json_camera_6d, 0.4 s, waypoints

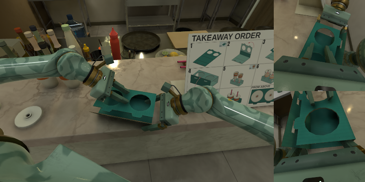R 40 92 507, -76 32 56, 15 -76 63, 110. L -43 18 482, 72 47 51, -4 76 -65, 36. Base. Head 24 49. Camera 457, 0 -66 -75
{"right": {"position": [0.040, 0.092, 0.507], "rotation": [-0.633, -0.564, -0.531, 0.146, -0.760, 0.634], "gripper": 0.110}, "left": {"position": [-0.043, 0.018, 0.482], "rotation": [0.688, -0.449, -0.570, -0.039, 0.762, -0.647], "gripper": 0.036}, "base": [0.000, 0.000, 0.000], "head": [0.416, 0.857]}

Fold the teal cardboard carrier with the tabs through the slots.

{"right": {"position": [0.043, 0.097, 0.523], "rotation": [-0.645, -0.602, -0.470, 0.163, -0.710, 0.686], "gripper": 0.110}, "left": {"position": [-0.043, 0.014, 0.489], "rotation": [0.689, -0.450, -0.568, -0.039, 0.760, -0.649], "gripper": 0.036}, "base": [0.000, 0.000, 0.000], "head": [0.416, 0.856]}
